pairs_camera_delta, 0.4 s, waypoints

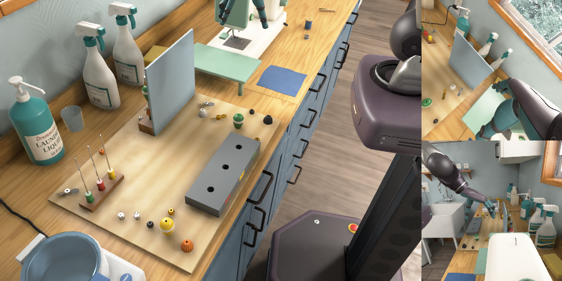R 90 -324 1006, 0 72 70, -98 -15 15, 96, tips 15 -12 123, 21 106 124, 4 105 125, -13 106 122, -28 104 102. Base. Camera 1608, 0 -72 -70

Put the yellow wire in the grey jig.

position x=+0 y=+0 z=+0 grip=-24 index index_x=-6 index_y=+0 index_z=+0 middle middle_x=+2 middle_y=-61 middle_z=-47 ring ring_x=+2 ring_y=-66 ring_z=-54 little little_x=+7 little_y=-66 little_z=-34 | base forward=+0 left=+0 turn_left=+0.0
